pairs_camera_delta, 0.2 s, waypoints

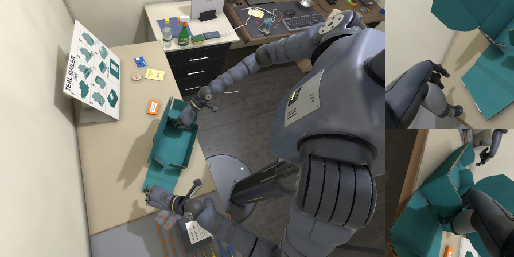R -83 -27 1001, -71 20 68, -19 87 -45, 0, tips 17 42 122, 23 55 125, 6 52 125, -12 50 120, -28 50 109. L -163 286 806, -47 42 78, 79 60 16, 49, tips 15 -3 124, 15 -91 125, 6 -44 74, -10 -40 66, -22 -39 60. Base. Camera 1747, 12 -43 -90

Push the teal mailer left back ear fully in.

R: position x=-1 y=+2 z=+8 rotation rx=+0.1 ry=+1.4 rz=-0.6 thumb thumb_x=+3 thumb_y=+32 thumb_z=-18 index index_x=-4 index_y=-20 index_z=-10 middle middle_x=-1 middle_y=-10 middle_z=-5 ring ring_x=+1 ring_y=-3 ring_z=-1 little little_x=+0 little_y=+1 little_z=+0 | L: position x=-5 y=+10 z=+19 rotation rx=+0.1 ry=-0.3 rz=-0.3 grip=-1 thumb thumb_x=+0 thumb_y=-1 thumb_z=+0 index index_x=+0 index_y=+0 index_z=+0 middle middle_x=+0 middle_y=+0 middle_z=+0 ring ring_x=+0 ring_y=+0 ring_z=+0 little little_x=+0 little_y=+0 little_z=+0 | base forward=+0 left=+0 turn_left=+0.0
